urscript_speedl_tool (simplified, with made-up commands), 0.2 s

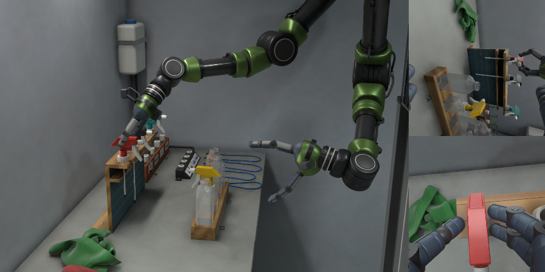R -229 428 1434, -55 83 8, 15 0 99, 25, tips 0 -22 146, 12 20 146, -12 21 146. L 154 458 1251, -90 39 21, -34 -91 24, 126, tips 0 75 145, 12 -74 147, -12 -74 147. Base. Camera 712, 0 28 96, 100 0 0

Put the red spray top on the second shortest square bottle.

right: speedl(in_tool([0.000, 0.000, 0.000, 0.00, 0.00, 0.00]), a=5)
right: rq_move(222)
right: set_thumb([0.000, 0.015, 0.000])
right: set_index([0.000, -0.014, 0.000])
right: set_middle([0.000, -0.014, 0.000])
left: speedl(in_tool([0.000, 0.000, 0.000, 0.00, 0.00, 0.00]), a=5)
left: rq_move(0)
left: set_thumb([0.000, 0.000, 0.000])
left: set_index([0.000, 0.000, 0.000])
left: set_middle([0.000, 0.000, 0.000])
set_base([0.000, 0.000, 0.00])
